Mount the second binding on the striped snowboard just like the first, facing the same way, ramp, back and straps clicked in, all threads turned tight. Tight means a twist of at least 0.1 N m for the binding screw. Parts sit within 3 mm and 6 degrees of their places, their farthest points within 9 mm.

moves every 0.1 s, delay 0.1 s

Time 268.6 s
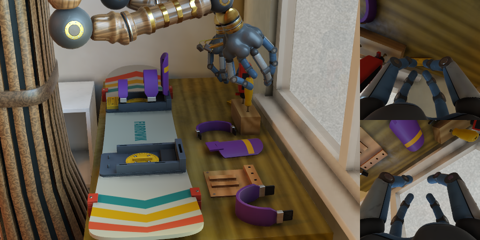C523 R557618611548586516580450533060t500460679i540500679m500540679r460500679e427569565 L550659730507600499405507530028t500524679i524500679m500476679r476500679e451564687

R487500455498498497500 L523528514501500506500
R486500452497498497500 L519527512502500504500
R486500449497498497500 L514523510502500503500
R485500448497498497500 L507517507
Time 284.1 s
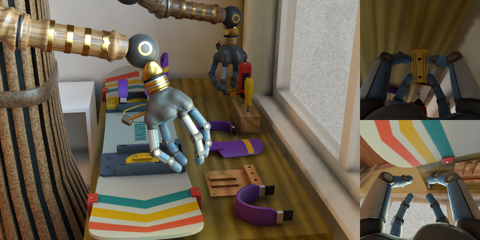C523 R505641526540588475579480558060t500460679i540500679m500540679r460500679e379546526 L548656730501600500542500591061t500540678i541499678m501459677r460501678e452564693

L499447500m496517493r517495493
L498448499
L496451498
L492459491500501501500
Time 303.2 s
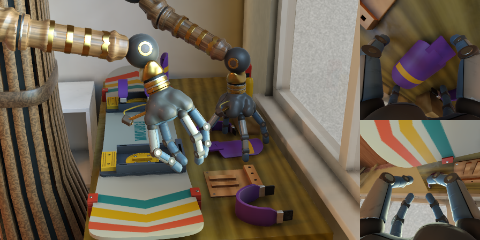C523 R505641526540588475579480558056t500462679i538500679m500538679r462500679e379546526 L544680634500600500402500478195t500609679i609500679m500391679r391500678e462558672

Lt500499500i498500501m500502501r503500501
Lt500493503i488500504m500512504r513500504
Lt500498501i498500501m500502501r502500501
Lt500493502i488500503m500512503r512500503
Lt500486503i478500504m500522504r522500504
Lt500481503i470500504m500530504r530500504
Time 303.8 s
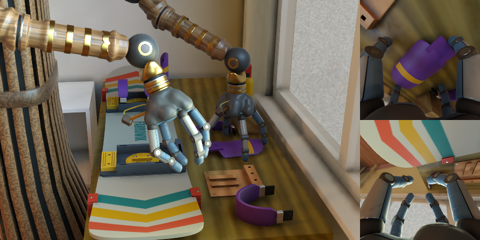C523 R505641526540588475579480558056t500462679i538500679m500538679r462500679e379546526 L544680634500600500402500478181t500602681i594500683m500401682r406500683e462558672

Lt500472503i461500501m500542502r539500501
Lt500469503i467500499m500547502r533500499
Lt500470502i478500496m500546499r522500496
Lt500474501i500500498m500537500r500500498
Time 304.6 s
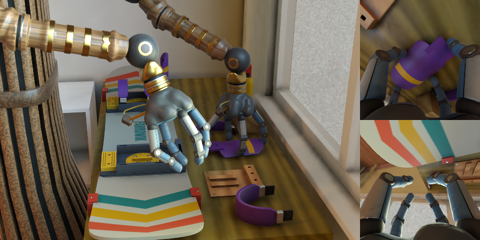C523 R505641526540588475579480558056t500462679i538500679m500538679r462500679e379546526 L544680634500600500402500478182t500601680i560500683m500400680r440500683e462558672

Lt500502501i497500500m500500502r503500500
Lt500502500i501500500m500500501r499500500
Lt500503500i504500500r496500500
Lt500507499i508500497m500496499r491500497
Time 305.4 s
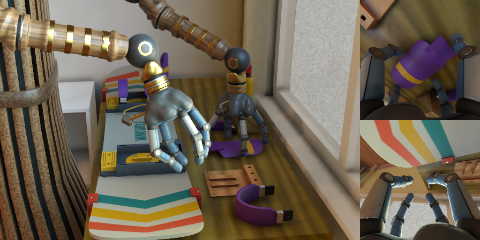C523 R505641526540588475579480558056t500462679i538500679m500538679r462500679e379546526 L544680634500600500402500478195t500611679i579500680m500392680r421500679e462558672

Li517500499r483500499
Lt500498500i517500499r483500499
Lt500493501i508500500m500501500r492500500
Lt500487500i503500500m500507500
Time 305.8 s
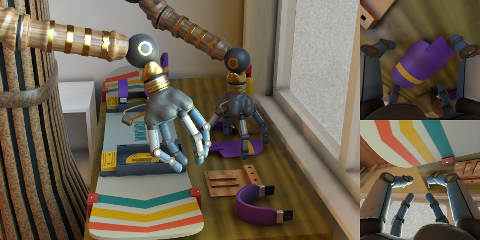C523 R505641526540588475579480558056t500462679i538500679m500538679r462500679e379546526 L544680634500600500402500478195t500607679i595500679m500391679r404500679e462558672

Lt500489500m500511500
Lt500495500m500510500
Lt500497501i494500501m500503502r506500501
Lt500480503i471500502m500525506r529500502
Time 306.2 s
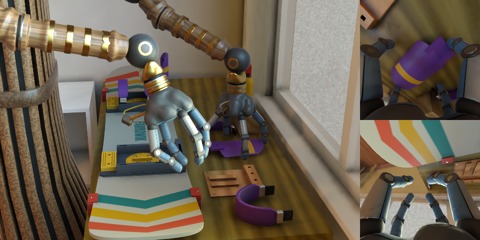C523 R505641526540588475579480558056t500462679i538500679m500538679r462500679e379546526 L544680634500600500402500478181t500599679i592500680m500398680r408500680e462558672

Lt500465502i451500498m500547504r549500498
Lt500464501i454500495m500553502r546500495
Lt500473502i481500498m500540504r519500498
Lt500490501i511500502m500516503r489500502
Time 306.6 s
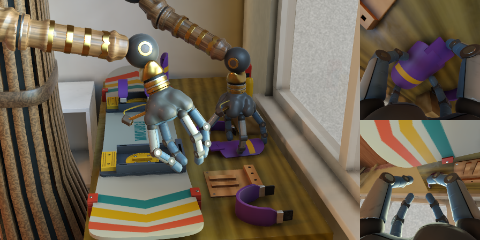C523 R505641526540588475579480558056t500462679i538500679m500538679r462500679e379546526 L544680634500600500402500478178t500596680i548500678m500398680r452500678e462558672

Lt500501500i526500504m500499500r474500504
Lt500501500i523500502
Lr487500500
hold
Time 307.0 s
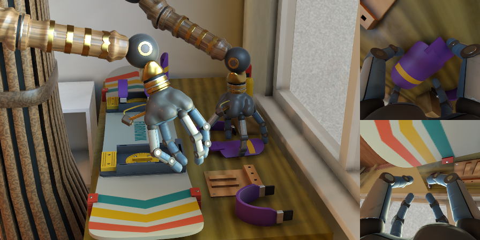C523 R505641526540588475579480558056t500462679i538500679m500538679r462500679e379546526 L544680634500600500402500478183t500599679i572500681m500396680r428500681e462558672

hold
Lm500502501
hold
Lm500503501
hold
Lt500501500
Lm500503501
Lt500502500
Lt500502500m500503501
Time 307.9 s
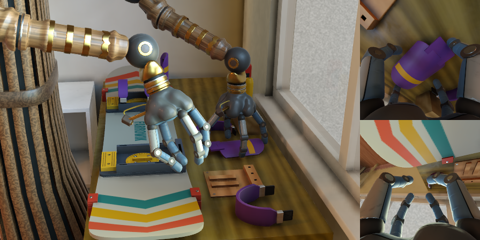C523 R505641526540588475579480558056t500462679i538500679m500538679r462500679e379546526 L544680634500600500402500478184t500601679i574500681m500397680r427500681e462558672

Lt500502500m500503501
Lt500499500
Lt500496500
hold
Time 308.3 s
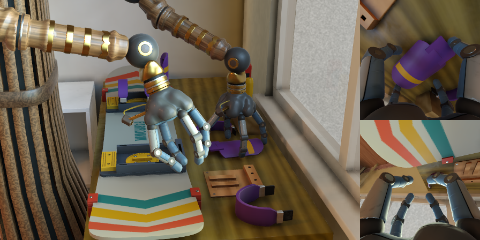C523 R505641526540588475579480558056t500462679i538500679m500538679r462500679e379546526 L544680634500600500402500478183t500601679i574500681m500398681r427500681e462558672

Lt500496501
hold
Lt500496501
hold
Lt500497500m500502500
Lt500499500
hold
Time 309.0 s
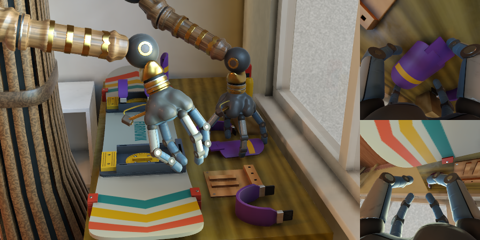C523 R505641526540588475579480558056t500462679i538500679m500538679r462500679e379546526 L544680634500600500402500478183t500600679i574500681m500397680r427500681e462558672

Lt500501501
Lt500501501m500503501
Lt500501501
Lt500501500
Lt500501500
Lt500501500
hold
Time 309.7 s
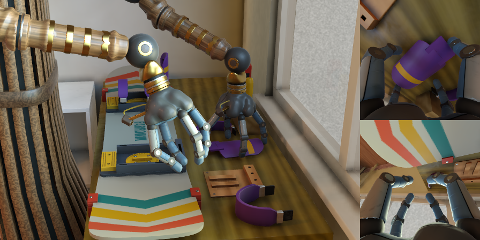C523 R505641526540588475579480558056t500462679i538500679m500538679r462500679e379546526 L544680634500600500402500478185t500603679i574500681m500399681r427500681e462558672

Lt500499500
Lt500496500
Lt500495500m499500500
Lt500495500
Lt500496500
hold
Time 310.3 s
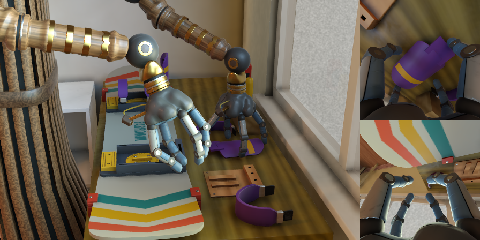C523 R505641526540588475579480558056t500462679i538500679m500538679r462500679e379546526 L544680634500600500402500478183t500599679i574500681m500397680r427500681e462558672

Lt500497500m501502501
Lt500498500
Lt500499501
Lt500500501
Lt500501501m500503501
Lt500502501m500503501
Lm500503501
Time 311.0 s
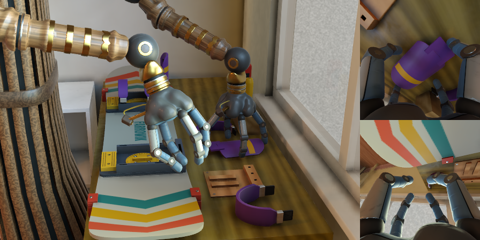C523 R505641526540588475579480558056t500462679i538500679m500538679r462500679e379546526 L544680634500600500402500478184t500601680i574500681m500397680r427500681e462558672

Lt500502500
hold
Lm500502500
Lt500497500
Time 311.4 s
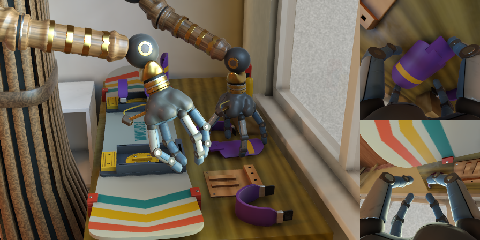C523 R505641526540588475579480558056t500462679i538500679m500538679r462500679e379546526 L544680634500600500402500478184t500602679i574500681m500399681r427500681e462558672

Lt500496500
Lt500495500
Lt500496500m500501500
Lt500496500m500501500
hold
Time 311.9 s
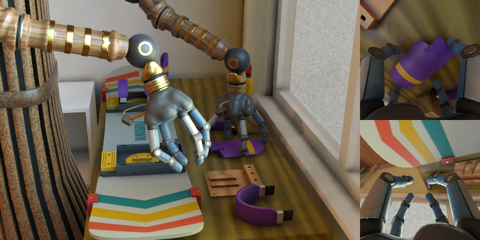C523 R505641526540588475579480558056t500462679i538500679m500538679r462500679e379546526 L544681634500600500402500478183t500599679i574500681m500397680r427500681e462558672

Lt500498500
Lt500499500m500503501
Lt500500501
Lt500501501
Lt500501501m500503501
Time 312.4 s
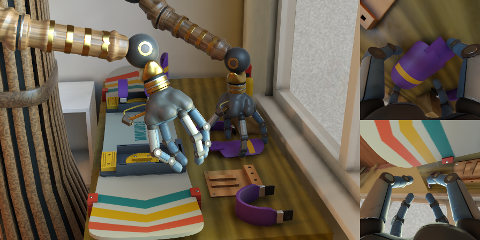C523 R505641526540588475579480558056t500462679i538500679m500538679r462500679e379546526 L544680634500600500402500478184t500600679i574500681m500397680r427500681e462558672

Lt500502500m500503501
hold
Lt500501500m500502501
Lt500501500
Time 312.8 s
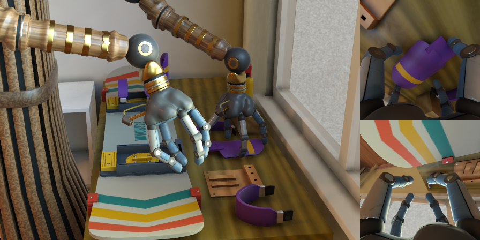C523 R505641526540588475579480558056t500462679i538500679m500538679r462500679e379546526 L544680634500600500402500478185t500603679i574500681m500399681r427500681e462558672

hold
R501495503500499500500 L499498501t500498500
R505490505500497501500 L499495500t500495500m500499499
R510482509501495502500 L499488500
R515474513501494502500 L499480501t500496500
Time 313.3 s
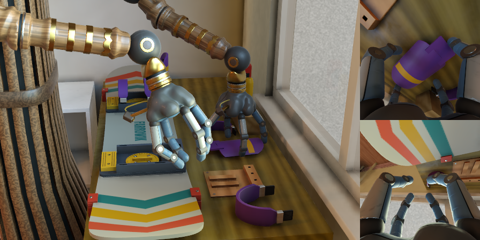C523 R508636528540589478577481561056t500462679i538500679m500538679r462500679e381546524 L544678633500600500402500478183t500600679i574500681m500397680r427500681e460559673

R519467517501492502500e520502487 L498476501499501500500t500497500
R523461520501490503500e526503485 L497473500498503501500t500497501m500501501
R525459521501489503500 L496475499497507501500
R525459521502489503500 L496478498495511501500m500502501
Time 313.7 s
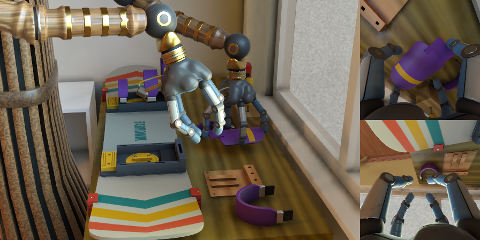C523 R518620536539591485568483571056t500462679i538500679m500538679r462500679e391547518 L543667633500600497401499484183t500598679i574500681m500395680r427500681e454562676

R525459521502488503500 L493484498494513502500t500500501m500503501
R524460522501488502500 L493488497493515502500t500501500m500504501
R521465525502488502500 L492491497492516501500t500502500
R516472527502487502500e531507500 L493491497491517500500t500502500
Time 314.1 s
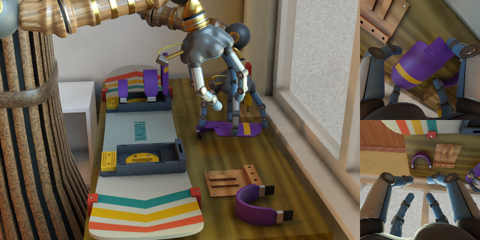C523 R530602547536593497553483583056t500462679i538500679m500538679r462500679e405552518 L540661631495599486401496510184t500601679i574500681m500397680r427500681e451563679

R511480530502485502500 L492491497491517500500t500502500m500503501
R506488533503484501500 L492490497492516500500t500502500
R503494536503484501500 L492491497492516500500
R500497538503483501500 L492491497491516499500t500496500i505500499m500499499r495500499
